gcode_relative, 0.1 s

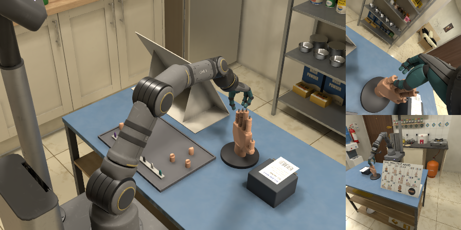R 645 92 203, 3 -1 -100, 96 -27 3, 28, tips 13 19 105, 20 60 105, 5 60 106. Base. Camera -356 -737 1111, 52 61 -59, 76 -65 0

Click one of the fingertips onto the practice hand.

G91 G1 X-6.4 Y-3.1 Z13.1 A0.1 B0.2 C3.3 S28.2
